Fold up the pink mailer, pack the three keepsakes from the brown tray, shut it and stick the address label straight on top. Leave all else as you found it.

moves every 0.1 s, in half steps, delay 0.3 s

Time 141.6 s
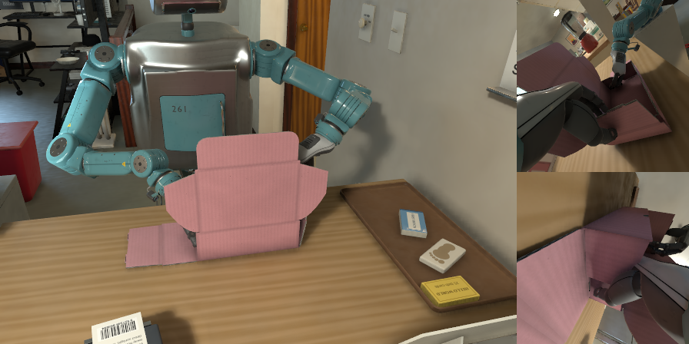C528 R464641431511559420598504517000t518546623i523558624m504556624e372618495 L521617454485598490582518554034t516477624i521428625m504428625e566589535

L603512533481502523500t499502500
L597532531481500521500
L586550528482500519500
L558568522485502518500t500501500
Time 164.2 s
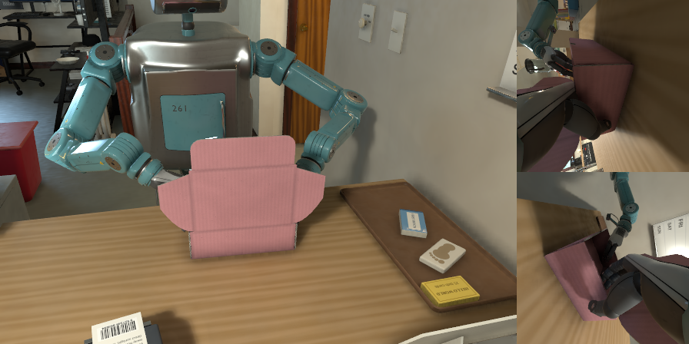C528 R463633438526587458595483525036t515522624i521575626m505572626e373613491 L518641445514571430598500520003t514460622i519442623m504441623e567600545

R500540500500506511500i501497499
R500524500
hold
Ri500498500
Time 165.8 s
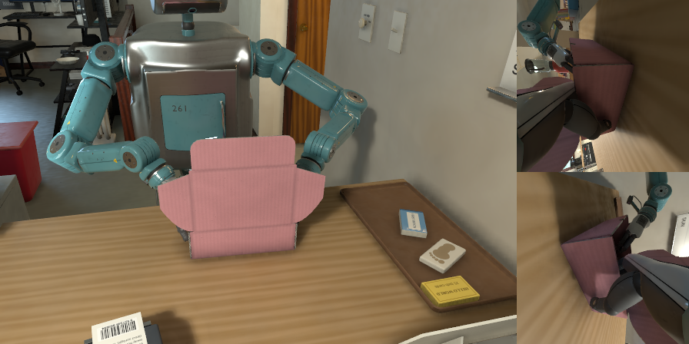C528 R462640437513581443598497518029t515528624i521574625m504570625e373615492 L518641445514571430598500520003t514460622i519442623m504441623e567600545

R498500493488500498500t503532485i499475492m501487495
R500498496488500498500t503529486
R501498496489500500500t503530486i499479493m500489496
R501498496
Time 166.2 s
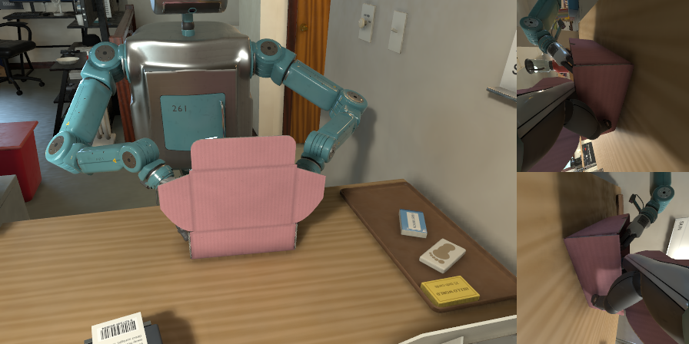C528 R462639435514575436598497518019t516533623i521569625m504566624e372617494 L518641445514571430598500520003t514460622i519442623m504441623e567600545

R503498497497502501500t502529487m500490497
R505498498497502501500t503529487i499485495m500491498
Rm500492498
Rt503527487i500488496
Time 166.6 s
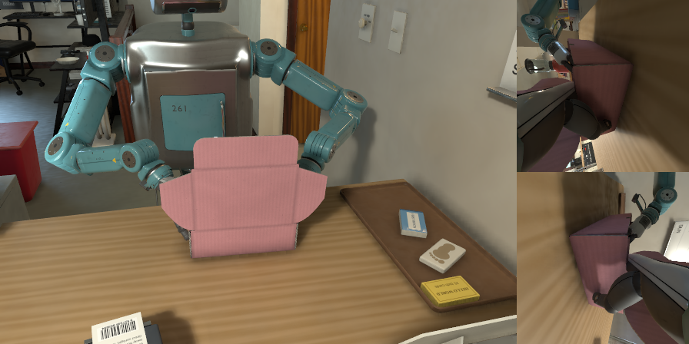C528 R461638434513571431598499517005t516539621i521559622m504560622e371618495 L518641445514570430598500520003t514460622i519442623m504441623e567600545

Ri500487495
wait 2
R506508502
R506518502
R504524501
R504524501 L499520502
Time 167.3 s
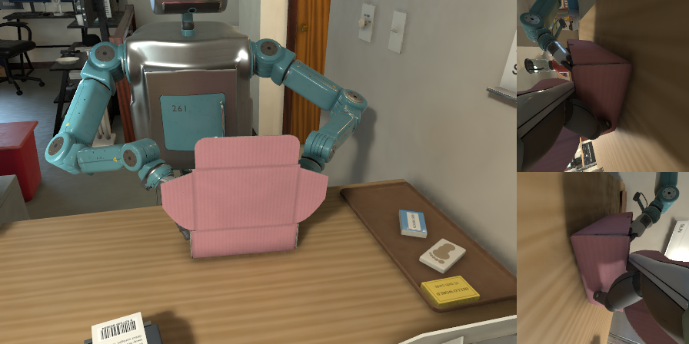C528 R461638434512571430599499517004t516540622i521558623m504559624e371618495 L518641445514570430598500520003t514460622i519442623m504441623e567600545

R504530501
R504536501
R502538501t505527486i499486494
hold
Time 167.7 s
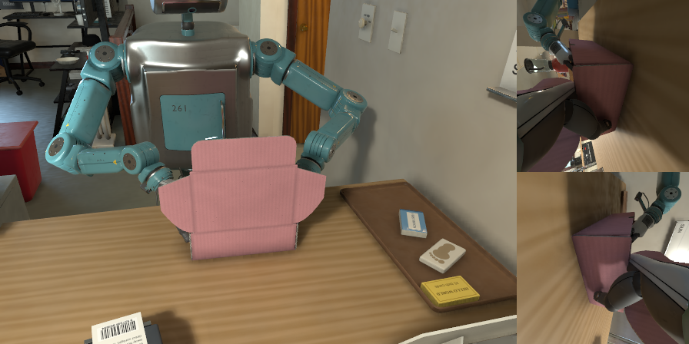C528 R461640434513570430599499517004t515540622i521558623m504559624e370619496 L518641445514570430598500520003t514460622i519442623m504441623e566600544

hold
hold
R503526499 L499514502
R503518499 L499508502
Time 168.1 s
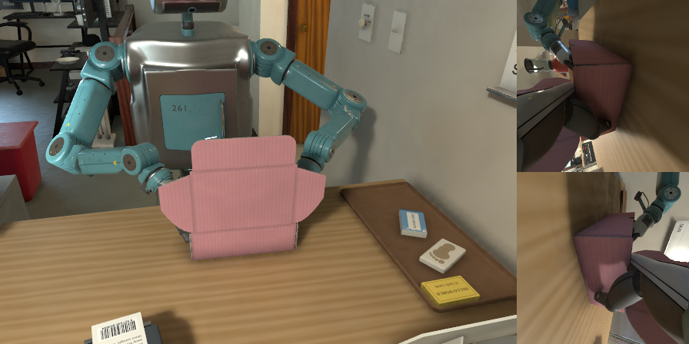C528 R461640434513570430599498516004t514540622i519558623m504559624e370619496 L518641445515570430598500520003t514460622i519442623m504441623e566600544

R503510499 L499504502
R499502502 L495500502
R486500508 L479496509
R469498514 L464496516
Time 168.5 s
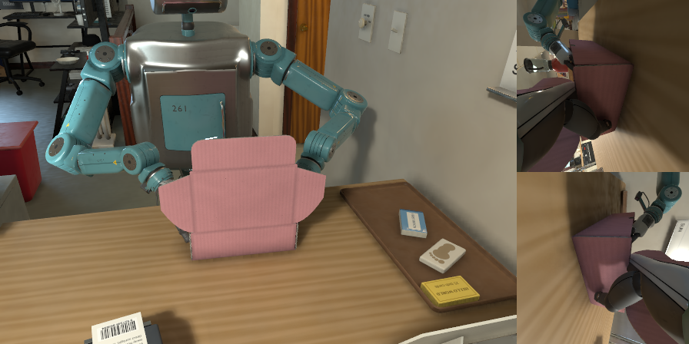C528 R461640434512571431599499516004t514540622i519558623m504559624e370619496 L518640445515571431598500520003t514460622i519442623m504441624e567600544

R454498521 L448498523
R448500525 L441500525
R445502526 L441500525
R445502526 L441502527500500500500
